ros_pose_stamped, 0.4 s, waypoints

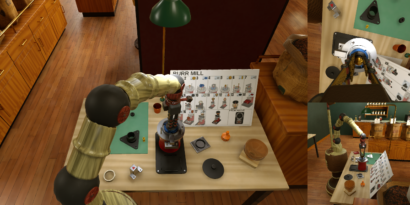R 292 -490 213, 0 0 -100, 97 -23 0, 26. Base. Camera -230 -119 1084, 59 -31 -75, -47 -88 -1
pose: {position: {x: 0.2918, y: -0.4899, z: 0.2130}, orientation: {x: -0.783, y: -0.622, z: -0.002, w: 0.002}}
gripper: {position: 0.0255}
base: {forward: 0.0000, left: 0.0000, turn_left: 0.000}

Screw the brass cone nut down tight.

pose: {position: {x: 0.2915, y: -0.4904, z: 0.2132}, orientation: {x: -0.797, y: -0.604, z: -0.002, w: 0.002}}
gripper: {position: 0.0171}
